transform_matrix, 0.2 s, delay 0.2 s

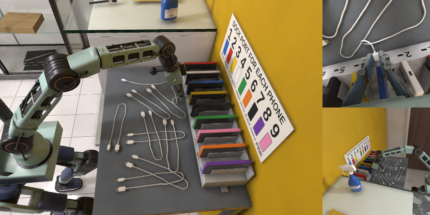R 690 169 50, 34 0 -94, 1 100 0, 15. Base. Camera 503 -477 802, 9 61 -79, 99 -10 4
matrix: -0.939 0.006 0.343 0.690 0.006 1.000 -0.002 0.169 -0.343 0.000 -0.939 0.050; gripper: 0.015
base: 0.000 0.000 0.000

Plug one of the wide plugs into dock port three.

matrix: -0.933 0.007 0.361 0.691 0.007 1.000 -0.002 0.169 -0.361 0.001 -0.933 0.050; gripper: 0.000
